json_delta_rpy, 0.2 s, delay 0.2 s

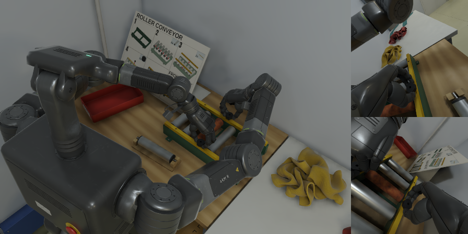R 621 -144 92, 0 0 -100, 10 100 0, 20, tips 15 30 124, 24 66 125, 7 63 125, -10 43 56, -22 42 51. L 446 -111 84, 0 0 -100, -1 100 0, 19, tips 14 -30 124, 24 -65 125, 5 -64 125, -10 -42 57, -22 -41 51. Base. Camera -247 -435 1026, 58 36 -73, 54 -84 1

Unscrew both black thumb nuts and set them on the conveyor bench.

{"right": {"position": {"x": 0.2, "y": -0.5, "z": 0.9}, "grip": 0.05}, "left": {"position": {"x": -1.1, "y": -0.5, "z": 0.1}, "rotation": {"roll": -0.3, "pitch": 0.0, "yaw": 17.0}, "grip": 0.05}}
